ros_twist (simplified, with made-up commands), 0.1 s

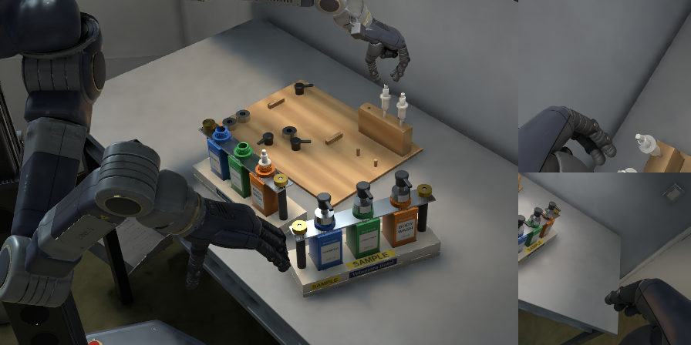R 270 -521 384, 0 0 -100, 98 20 0, 96, tips 15 -12 123, 21 106 124, 4 106 125, -13 107 122, -28 104 102. L 708 158 191, 0 0 -100, -100 4 0, 24, tips 15 -27 124, 24 -66 125, 6 -66 125, -10 -40 65, -22 -40 59. Base. Camera 212 -1287 1160, 10 77 -63, 98 -19 -7

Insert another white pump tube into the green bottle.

right_twist: {linear: {x: 0.000, y: 0.000, z: 0.000}, angular: {x: 0.00, y: 0.00, z: 0.00}}
right_gripper: {position: 0.096}
right_thumb: {thumb_x: 0.000, thumb_y: 0.000, thumb_z: 0.000}
right_index: {index_x: 0.000, index_y: 0.000, index_z: 0.000}
right_middle: {middle_x: 0.000, middle_y: 0.000, middle_z: 0.000}
right_ring: {ring_x: 0.000, ring_y: 0.000, ring_z: 0.000}
right_little: {little_x: 0.000, little_y: 0.000, little_z: 0.000}
left_twist: {linear: {x: 0.000, y: 0.002, z: -0.078}, angular: {x: -0.04, y: -0.01, z: 0.01}}
left_gripper: {position: 0.024}
left_thumb: {thumb_x: 0.000, thumb_y: 0.000, thumb_z: 0.000}
left_index: {index_x: 0.000, index_y: 0.000, index_z: 0.000}
left_middle: {middle_x: 0.000, middle_y: 0.000, middle_z: 0.000}
left_ring: {ring_x: 0.000, ring_y: 0.000, ring_z: 0.000}
left_little: {little_x: 0.000, little_y: 0.000, little_z: 0.000}
cmd_vel: {linear: {x: 0.000, y: 0.000}, angular: {z: 0.00}}
